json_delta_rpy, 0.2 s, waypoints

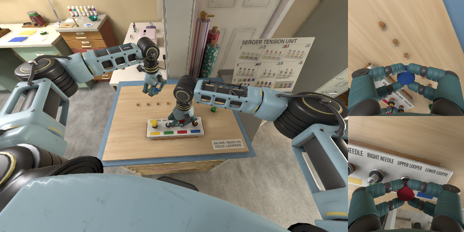R 403 56 72, 0 0 -100, 55 -83 0, 4, tips 19 -11 107, 19 10 107, -19 10 108, -19 -10 108. L 523 227 115, 0 0 -100, 95 -32 0, 3, tips 19 10 107, 19 -10 107, -19 -11 107, -19 10 107. Base. Head 15 57. Camera 122 19 561, 53 14 -84, 26 -96 0

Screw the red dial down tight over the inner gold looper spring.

{"right": {"position": {"x": 0.1, "y": 0.7, "z": 0.5}, "rotation": {"roll": -0.1, "pitch": 0.0, "yaw": -10.5}, "grip": 0.00, "thumb": {"thumb_x": 0.0, "thumb_y": 7.9, "thumb_z": -6.9}, "index": {"index_x": 0.0, "index_y": -11.9, "index_z": -9.9}, "middle": {"middle_x": 0.0, "middle_y": -12.0, "middle_z": -9.9}, "ring": {"ring_x": 0.0, "ring_y": 11.9, "ring_z": -9.9}}, "left": {"position": {"x": -0.2, "y": 0.4, "z": 0.2}, "grip": 0.00, "thumb": {"thumb_x": 0.0, "thumb_y": -7.0, "thumb_z": -5.7}, "index": {"index_x": 0.0, "index_y": 11.0, "index_z": -8.3}, "middle": {"middle_x": 0.0, "middle_y": 12.7, "middle_z": -10.7}, "ring": {"ring_x": 0.0, "ring_y": -13.0, "ring_z": -11.9}}}
